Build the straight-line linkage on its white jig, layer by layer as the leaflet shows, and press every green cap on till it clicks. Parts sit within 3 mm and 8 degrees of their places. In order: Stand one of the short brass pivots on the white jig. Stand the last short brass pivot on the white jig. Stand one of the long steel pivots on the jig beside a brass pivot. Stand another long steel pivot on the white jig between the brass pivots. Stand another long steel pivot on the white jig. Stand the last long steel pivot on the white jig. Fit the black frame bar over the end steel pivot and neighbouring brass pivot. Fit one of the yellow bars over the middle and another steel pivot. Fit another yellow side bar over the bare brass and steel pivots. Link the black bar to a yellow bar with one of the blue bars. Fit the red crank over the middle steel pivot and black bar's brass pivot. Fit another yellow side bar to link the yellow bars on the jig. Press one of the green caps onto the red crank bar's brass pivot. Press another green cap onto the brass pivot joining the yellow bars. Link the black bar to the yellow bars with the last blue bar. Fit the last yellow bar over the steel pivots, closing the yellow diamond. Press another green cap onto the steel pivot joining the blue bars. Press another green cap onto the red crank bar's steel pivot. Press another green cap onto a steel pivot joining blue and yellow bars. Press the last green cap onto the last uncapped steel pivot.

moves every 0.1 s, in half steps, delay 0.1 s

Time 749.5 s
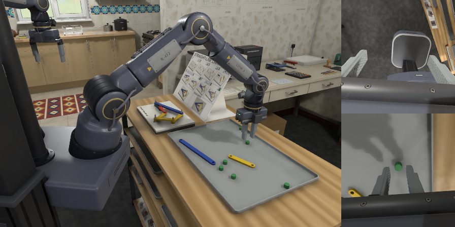C525 R577625454500600500594500533028e518516438 L366553505500600500599500487110e329480437

R498522499
R498514499
hold
hold
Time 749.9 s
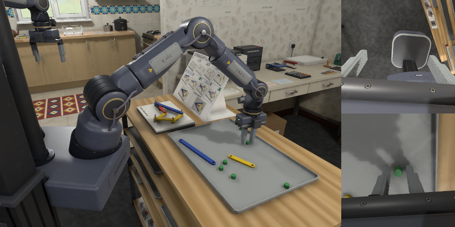C525 R577630454500600500594500533028e519520440 L366553505500600500599500487110e329480437

R498498499500500500472
hold
hold
hold
hold
